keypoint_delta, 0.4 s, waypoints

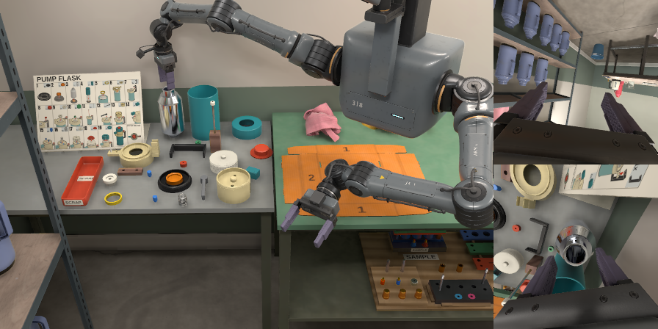R -333 895 1869, 0 100 0, -48 0 88, 68. L 119 952 1050, -57 39 -72, 79 0 -62, 94. Base. Camera 1876, -2 57 82, 100 3 0

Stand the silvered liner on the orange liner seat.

R501536500500501500500500500 L500500500
